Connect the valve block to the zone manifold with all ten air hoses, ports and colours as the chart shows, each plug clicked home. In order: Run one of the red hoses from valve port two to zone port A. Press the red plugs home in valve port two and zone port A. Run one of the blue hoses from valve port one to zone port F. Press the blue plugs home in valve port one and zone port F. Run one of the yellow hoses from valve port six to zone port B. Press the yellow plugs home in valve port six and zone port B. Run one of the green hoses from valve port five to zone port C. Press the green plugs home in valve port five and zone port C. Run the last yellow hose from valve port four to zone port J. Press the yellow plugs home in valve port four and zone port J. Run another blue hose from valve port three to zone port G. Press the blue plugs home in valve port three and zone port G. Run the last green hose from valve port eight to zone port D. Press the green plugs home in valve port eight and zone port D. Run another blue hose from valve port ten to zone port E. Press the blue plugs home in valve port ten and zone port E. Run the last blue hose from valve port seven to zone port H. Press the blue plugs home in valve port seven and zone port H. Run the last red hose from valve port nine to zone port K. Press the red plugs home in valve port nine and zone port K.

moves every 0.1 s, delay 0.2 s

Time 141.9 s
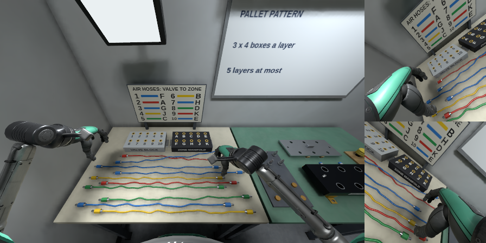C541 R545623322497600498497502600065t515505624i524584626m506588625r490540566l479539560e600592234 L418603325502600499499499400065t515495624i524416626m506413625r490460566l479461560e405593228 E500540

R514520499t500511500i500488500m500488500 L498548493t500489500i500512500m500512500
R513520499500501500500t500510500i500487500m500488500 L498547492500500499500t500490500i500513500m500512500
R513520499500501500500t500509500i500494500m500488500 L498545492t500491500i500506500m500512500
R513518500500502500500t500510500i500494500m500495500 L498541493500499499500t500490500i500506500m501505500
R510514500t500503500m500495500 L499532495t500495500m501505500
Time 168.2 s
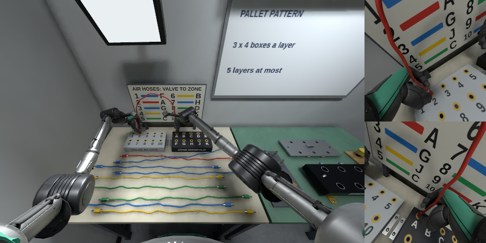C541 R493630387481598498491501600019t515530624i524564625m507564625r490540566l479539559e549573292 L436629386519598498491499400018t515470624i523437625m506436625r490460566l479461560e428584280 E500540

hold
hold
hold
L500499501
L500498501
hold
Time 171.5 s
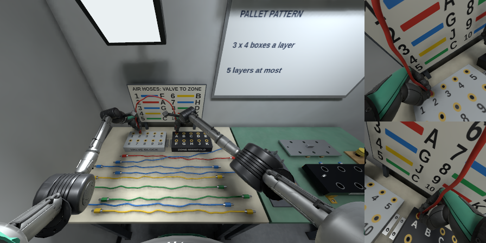C540 R493630388481598498491500600004t515533624i524550626m506553625r490541561l478540555e550572294 L435629388519598499491500400001t515461624i523448625m505442626r490459557l479459552e428584281 E500540

R502515499e501503499 L500516498t502484494i498507497m500511495r500498499
R502515499 L500515498t502485495
R502516498t500508498i498495498m500496499 L501516497
hold
R502516499
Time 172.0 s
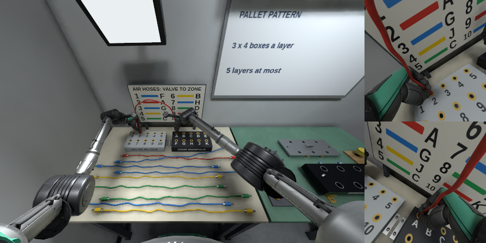C540 R492630388480598499491499600004t515533624i524550626m506553625r490541561l478540555e550572294 L435630388519598500491502400000t515458623i523448625m506440626r490457556l478458551e427585281 E500540

R502516500 L500516499
L500516500
R502517501
hold
hold
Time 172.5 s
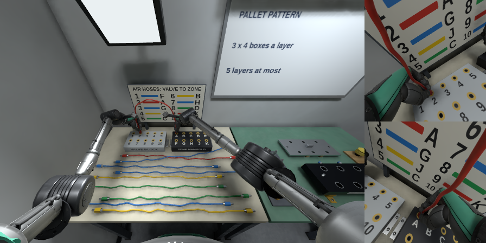C540 R492630389480598499491499600004t515533624i524550626m507553625r490541561l478540555e550572295 L435630388519598500491502400000t515458623i523448625m506440626r490457556l478458551e427585281 E500540

R503512501 L501513500
R503509502 L501511499
R503511502 L501513499
R503514502 L501516498
R503515502 L501517498
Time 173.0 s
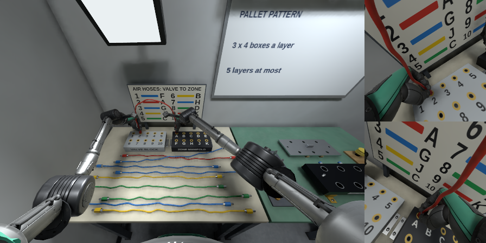C540 R493630388480598498491500600004t515533624i524550625m507553625r490541561l478540555e550571294 L435630387519598500491501400000t515458623i523448625m506440626r490457556l478458551e428585280 E500540

L502518498
R502512503
hold
hold
R502509502t501506499i499496499m499498499 L501513499t502487495m500512495
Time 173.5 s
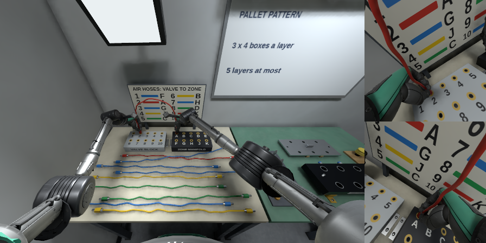C540 R493631389480598498491500600004t515532624i524550625m507552625r490541561l478540555e549571295 L436631387519598500491501400000t514458623i523448625m506440626r490457556l478458551e428585281 E500540

R502506501t500502500i500499500m500499500 L500507501497500500500t502492497i499503499m500509496r500501502l500501501
R502503500t500499500i500501500m500501500e506500500 L500503502496500500500t501503500i500495500m501502498r500502506l501502505
R501500500500501499500t500499500i500502500m501502500 L499499502t501511501i500489501m501497499r500501506
R501498500t500498500i500503500m500502500 L499496503498500500500t501512501i501488500m501496499r500502508l501502507
R501496499t500497500i500504500m500503500 L499493502t500510501i500490500r500501505
